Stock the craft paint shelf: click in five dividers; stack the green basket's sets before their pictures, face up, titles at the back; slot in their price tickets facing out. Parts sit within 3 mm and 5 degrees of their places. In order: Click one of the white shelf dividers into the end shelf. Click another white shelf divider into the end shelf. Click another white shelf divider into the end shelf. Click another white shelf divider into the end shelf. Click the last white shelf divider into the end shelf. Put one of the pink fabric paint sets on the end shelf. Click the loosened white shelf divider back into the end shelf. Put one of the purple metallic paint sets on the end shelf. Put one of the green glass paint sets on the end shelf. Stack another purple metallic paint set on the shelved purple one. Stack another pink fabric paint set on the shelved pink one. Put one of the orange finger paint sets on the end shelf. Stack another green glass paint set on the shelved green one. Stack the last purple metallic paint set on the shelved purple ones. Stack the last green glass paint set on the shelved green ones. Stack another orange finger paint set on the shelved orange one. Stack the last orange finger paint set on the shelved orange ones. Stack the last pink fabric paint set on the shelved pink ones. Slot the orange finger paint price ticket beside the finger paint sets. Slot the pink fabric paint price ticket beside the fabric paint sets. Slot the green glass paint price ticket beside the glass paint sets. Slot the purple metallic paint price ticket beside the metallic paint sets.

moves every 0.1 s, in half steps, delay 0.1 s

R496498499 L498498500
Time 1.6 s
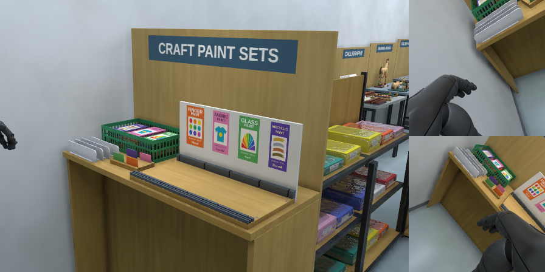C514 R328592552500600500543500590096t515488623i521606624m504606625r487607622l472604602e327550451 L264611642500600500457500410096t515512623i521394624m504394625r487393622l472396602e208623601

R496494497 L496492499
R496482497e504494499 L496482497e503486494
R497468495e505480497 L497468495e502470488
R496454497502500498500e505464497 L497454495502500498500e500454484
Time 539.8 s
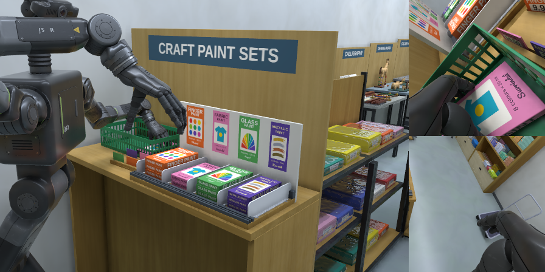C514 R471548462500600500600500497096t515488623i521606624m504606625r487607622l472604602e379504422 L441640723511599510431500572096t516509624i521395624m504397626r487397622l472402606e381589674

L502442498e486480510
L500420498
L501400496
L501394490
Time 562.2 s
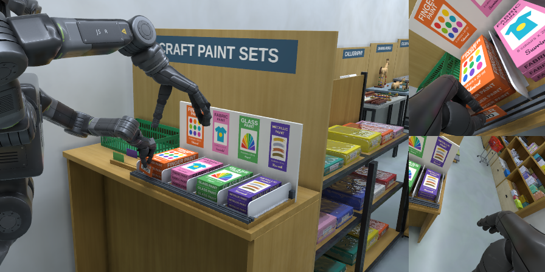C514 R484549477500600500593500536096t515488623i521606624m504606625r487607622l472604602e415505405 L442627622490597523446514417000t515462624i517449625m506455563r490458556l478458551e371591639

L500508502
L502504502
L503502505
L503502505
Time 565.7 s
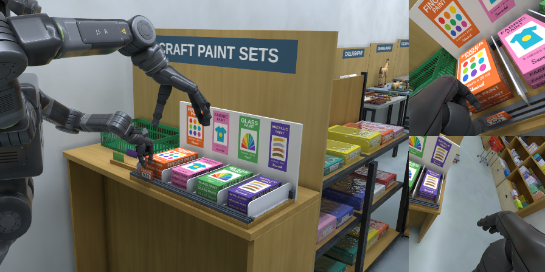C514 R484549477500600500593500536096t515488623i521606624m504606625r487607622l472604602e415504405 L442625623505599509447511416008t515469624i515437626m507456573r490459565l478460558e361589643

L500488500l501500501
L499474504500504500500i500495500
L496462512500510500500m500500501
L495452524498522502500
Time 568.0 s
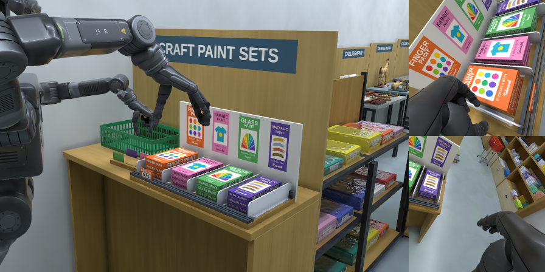C514 R484549478500600500593500536096t515488623i521606624m504606625r487607622l472604602e415504405 L436600647495600500401495489015t515474624i515432626m507456575r490459566l479460559e338562652

L500500500
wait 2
B501499499
B505492492
B512479480
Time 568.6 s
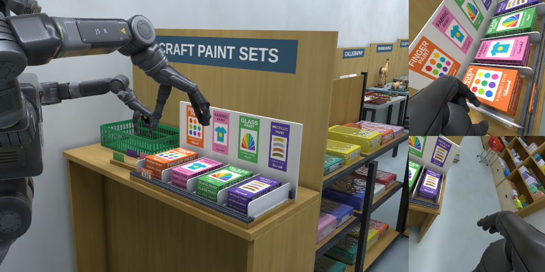C514 R484548477500600500593500536096t515488623i521606624m504606625r487607622l472604602e415504405 L436601647495600500401495490015t515474624i515432626m507456575r490459566l479460559e338562652

B519466468
L514496488502500502500 B523459461
B523460462
B519467469
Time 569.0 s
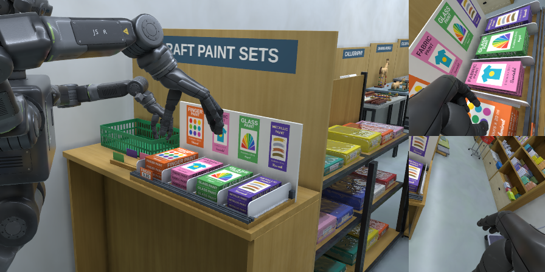C514 R493549455500600500596500527096t515488623i521606624m504606625r487607622l472604602e416505391 L462601628494600500400494499015t515474624i515432626m507456575r490459566l479460559e361563645

L491500509 B511481482
hold
hold
hold
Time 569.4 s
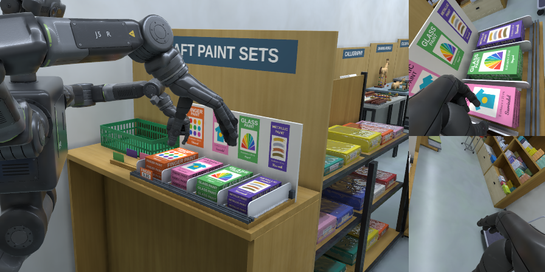C514 R496549443500600500598500522096t515488623i521606624m504606625r487607622l472604602e416504382 L473600618494600501400494504015t515474624i515432626m507456575r490459566l479460559e376562638

hold
hold
hold
hold
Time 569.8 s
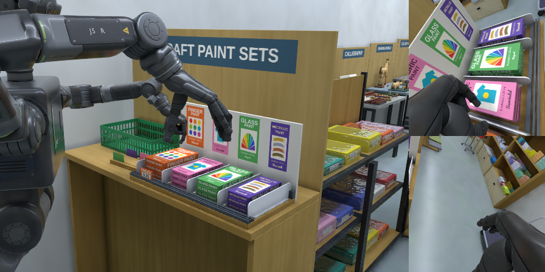C514 R495549445500600500597500522096t515488623i521606624m504606625r487607622l472604602e416505383 L472601619494600501400494504015t515474624i515432626m507456575r490459566l479460559e376562639

hold
hold
hold
hold
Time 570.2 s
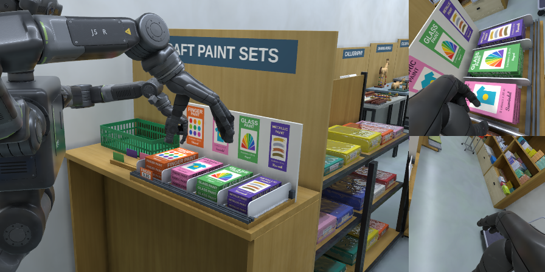C514 R495549444500600500597500522096t515488623i521606624m504606625r487607622l472604602e416505382 L472601619494600501400494504015t515474624i515432626m507456575r490459566l479460559e376562638

L497502506500506502500
L490506515500514502500
L477512533501528504500
L465518552501542506500
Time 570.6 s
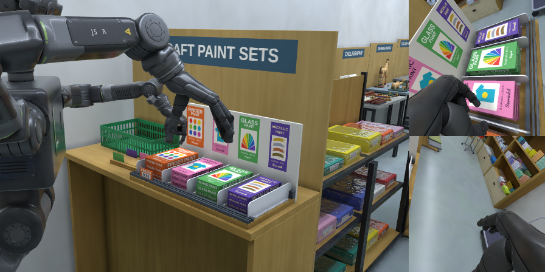C514 R495549444500600500597500522096t515488623i521606624m504606625r487607622l472604602e416504382 L471602621493600501401493510015t515474624i515432626m507456575r490459566l479460559e375562639

L454524568503556510500
L447530580505564511500
L447532582505568511500
L445532581507570511500
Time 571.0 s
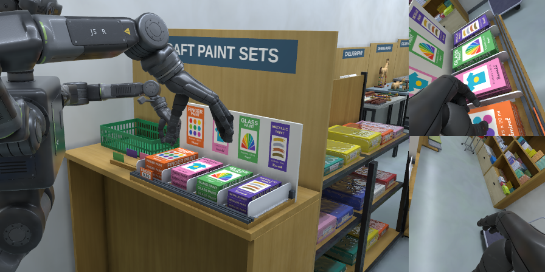C514 R495549445500600500597500522096t515488623i521606624m504606625r487607622l472604602e416505382 L461607635488599507412486546016t515474624i515432626m507456575r490459566l479460559e371560639

L443534581509572509500
L442534583511572510500
L440532583511572508500
L440532583511572508500
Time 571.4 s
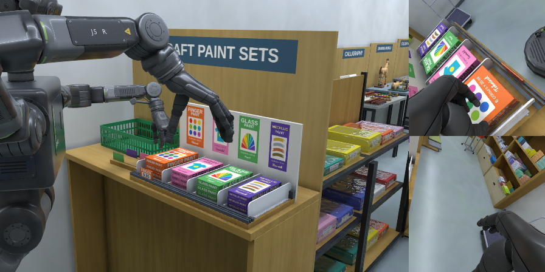C514 R495549445500600500597500522096t515488623i521606624m504606625r487607622l472604602e416505382 L450614652488598518445478580016t515474624i515432626m507456575r490459566l479460559e373562639

L440532583513572506500
L440534583514572504500
L443534579514568502500
L446534573512564502500
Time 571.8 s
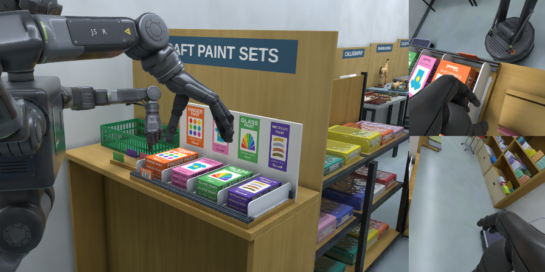C514 R495549445500600500597500522096t515488623i521606624m504606625r487607622l472604602e416505382 L438621669497596530489470595016t515474624i515432626m507456575r490459566l479460559e377564638

L458534557510552501500
L470530542508538501500
L483524524506522501500
L490514511504510501500
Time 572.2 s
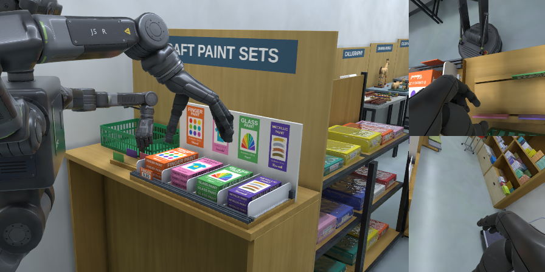C514 R495549445500600500597500522096t515488623i521606624m504606625r487607622l472604602e416505382 L430628681507594534520465592016t515474624i515432626m507456575r490459566l479460559e378565638

L498506502
hold
hold
hold
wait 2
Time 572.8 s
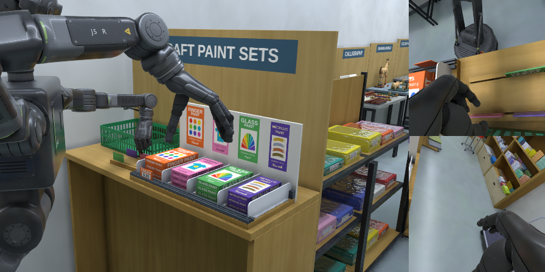C514 R495549445500600500597500522096t515488623i521606624m504606625r487607622l472604602e416504382 L430629681508593535522464591015t515474624i515432626m507456575r490459566l479460559e378566638

L503496496
hold
hold
L500496498
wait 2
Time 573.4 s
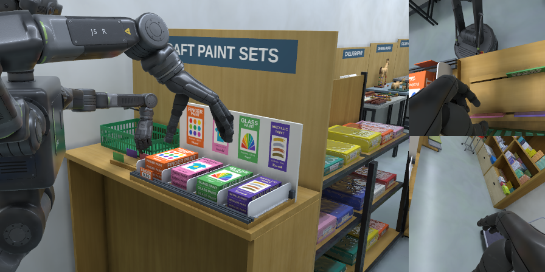C514 R495549445500600500597500522096t515488623i521606624m504606625r487607622l472604602e416504382 L430629681508593535522464591015t515474624i515432626m507456575r490459566l479460559e378566638

L506504501494490499500t500495500i500506500
L509510505490478501500
L512516504490478501500t500495500i500506500
L510520501494484501500t500496500i500506500
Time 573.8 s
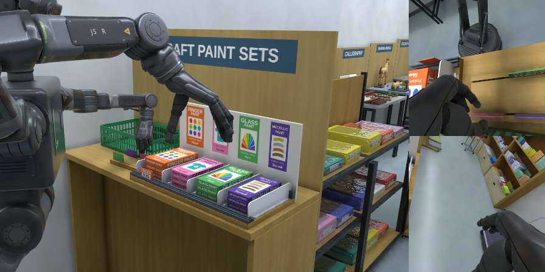C514 R495549445500600500597500522096t515488623i521606624m504606625r487607622l472604602e416504382 L431630682506594532516467593010t515471624i515436626m507456575r490459566l479460559e381567637

L506524501496492501500t500496500i501506500
L502526498t500496500i501506500
L500520498t500496500i501507500
L500512498t500496500i501506500
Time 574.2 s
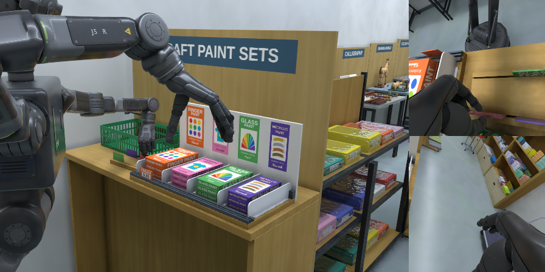C514 R495549445500600500597500522096t515488623i521606624m504606625r487607622l472604602e416505382 L432635682503596529509471595002t515466624i516442626m507456575r490459566l479460559e387570636

L500504500t500496500i501506499
Lt500498499
Lt501494498i501508497m500500498r500500499l500500499
Lt502489496i501511496m500500497r500500497l500500497
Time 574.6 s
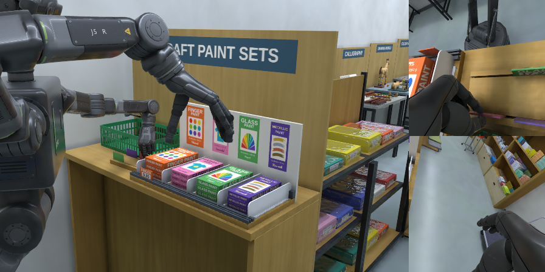C514 R495549445500600500597500522096t515488623i521606624m504606625r487607622l472604602e416505382 L432637682503596529509471595000t514464625i517447626m507456575r490459566l479460559e387571636

L500496498t502488496i501511496
L500490498t503488496i502511496m500500497r500500497
L500482498m500500497r500500497l501499498
L500472500m500500497l501499498
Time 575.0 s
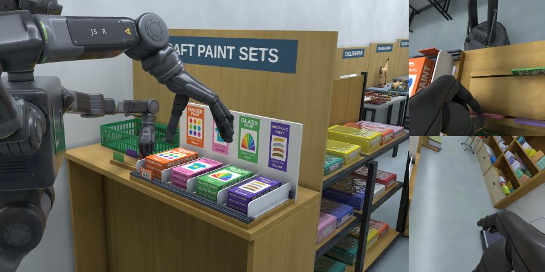C514 R495549445500600500597500522096t515488623i521606624m504606625r487607622l472604602e416505382 L432636682503596529509471595000t514463624i517448626m507456571r490459563l479460556e387571636

L500464500m500500497r500500497l501499498
L500460498m500500497r500500497l500500498
L500472498
L500486498m500500497r500499497l500500498
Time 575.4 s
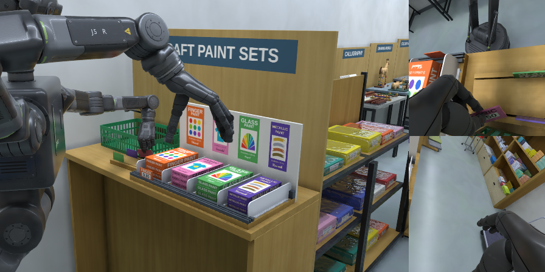C514 R495549445500600500597500522096t515488623i521606624m504606625r487607622l472604602e416504382 L432630682503596529509471595000t515462623i517449625m507456567r490459560l479459554e385568636

hold
Lm500500497l500499498
hold
L500492498m500499498r500499499
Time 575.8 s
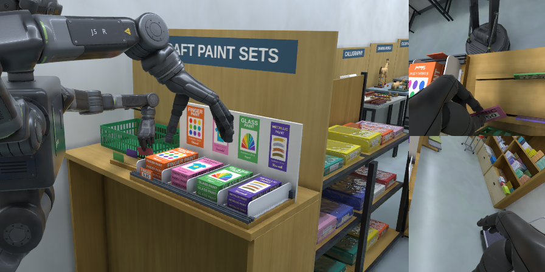C514 R495549445500600500597500522096t515488623i521606624m504606625r487607622l472604602e416504382 L432629682503596529509471595000t515462623i517449625m507456564r490459557l478459551e385568637

L500484498
L500468498
L500448498e489476505
L500428498500498500500
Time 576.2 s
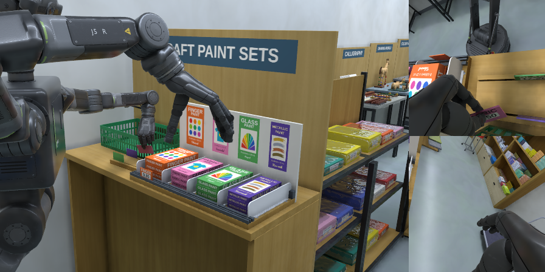C514 R495549445500600500597500522096t515488623i521606624m504606625r487607622l472604602e416504382 L432625682503596529509471595000t515462623i517449625m507455563r490458556l478459551e384567637

L501416496
L508416487498490498500
L513424476497480495500
L522442461495468495500
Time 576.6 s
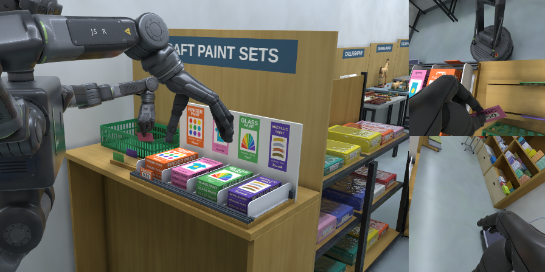C514 R495549445500600500597500522096t515488623i521606624m504606625r487607622l472604602e416504382 L432609681503596529504471596000t515462623i517449625m507455563r490458556l478459551e382561638

L530460445491454493500
L537472432489444490500
L541478423487442488500
L545484409487442488500
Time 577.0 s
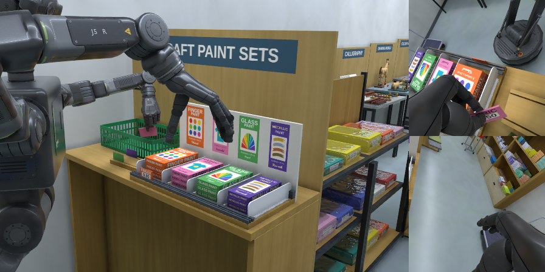C514 R495549445500600500597500522096t515488623i521606624m504606625r487607622l472604602e416504382 L438602669499597524472477593000t515462623i517449625m507455563r490458556l478459551e376559639

L548492400487444490500
L554498388487448490500
L557504379487450492500
L558508373489452494500
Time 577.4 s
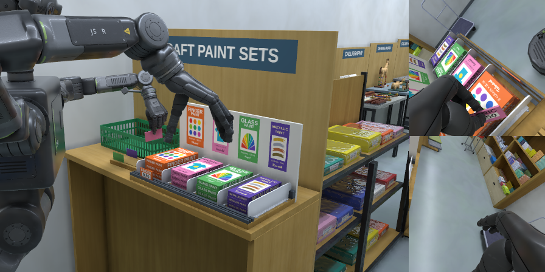C514 R495549445500600500597500522096t515488623i521606624m504606625r487607622l472604602e416504382 L448600649498599515439487578000t515462623i517449625m507455563r490458556l478459551e365554639

L558508371489452494500
L558508373491452495500
L558508373491452493500
L554510384493450493500e534528501
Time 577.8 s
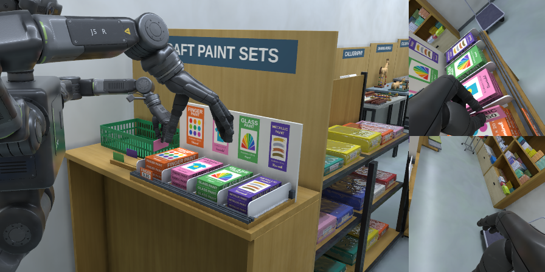C514 R495549444500600500597500522096t515488623i521606624m504606625r487607622l472604602e416504382 L459602624497600508416493554000t515462623i517449625m507455563r490458556l478459551e364554639

L546512399493448493500e534526501
L535516422495442491500e533526498
L521524446495436491500
L511528467497432492500
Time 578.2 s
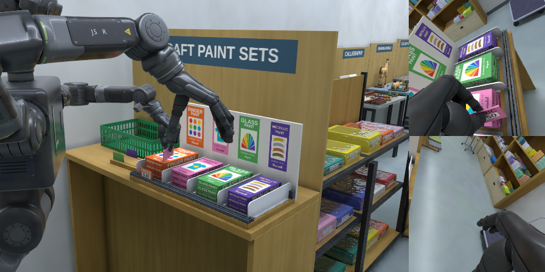C514 R495549444500600500597500522096t515488623i521606624m504606625r487607622l472604602e416504382 L467605605500600504402499521000t515462623i517449625m507455563r490458556l478459551e371560639

L505528480499430490500
L504528484501430490500
L506530487503428490500
L506530487505428491500
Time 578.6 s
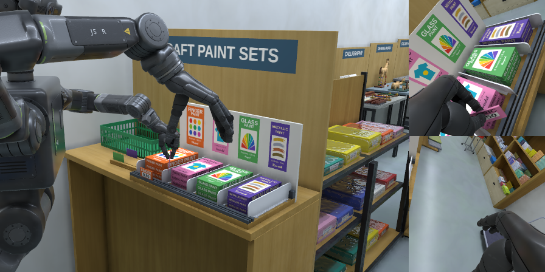C514 R495549444500600500597500522096t515488623i521606624m504606625r487607622l472604602e416504382 L468611601504600504404505474000t515462623i517449625m507455563r490458556l478459551e376567638

L506530487507426493500
L504532486509430495500
L506534487509436495500
L504536488508448497500
